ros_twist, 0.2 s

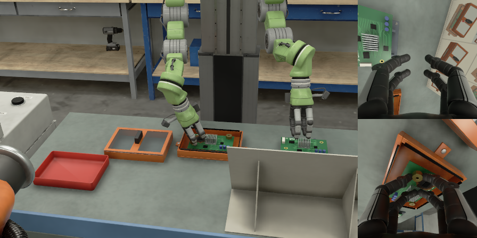R 489 -49 47, -19 29 -94, -84 -54 0, 17, tips 19 -16 147, 18 17 147, -18 7 144, -18 -7 143. L 556 307 136, 35 8 -93, 92 15 36, 28, tips 18 22 147, 18 -22 147, -18 -22 147, -18 22 147. Base. Camera 1821 212 917, -84 -20 -50, -21 98 -5

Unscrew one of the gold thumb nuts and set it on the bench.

right_twist: {linear: {x: -0.001, y: -0.003, z: 0.009}, angular: {x: 0.00, y: 0.00, z: 0.04}}
right_gripper: {position: 0.018}
right_thumb: {thumb_x: 0.001, thumb_y: -0.024, thumb_z: 0.008}
right_index: {index_x: -0.003, index_y: 0.036, index_z: 0.010}
right_middle: {middle_x: 0.000, middle_y: 0.011, middle_z: 0.001}
right_ring: {ring_x: 0.000, ring_y: -0.008, ring_z: 0.006}
left_twist: {linear: {x: 0.000, y: 0.000, z: 0.000}, angular: {x: 0.00, y: 0.00, z: 0.00}}
left_gripper: {position: 0.028}
left_thumb: {thumb_x: 0.000, thumb_y: 0.000, thumb_z: 0.000}
left_index: {index_x: 0.000, index_y: 0.000, index_z: 0.000}
left_middle: {middle_x: 0.000, middle_y: 0.000, middle_z: 0.000}
left_ring: {ring_x: 0.000, ring_y: 0.000, ring_z: 0.000}
cmd_vel: {linear: {x: 0.000, y: 0.000}, angular: {z: 0.00}}
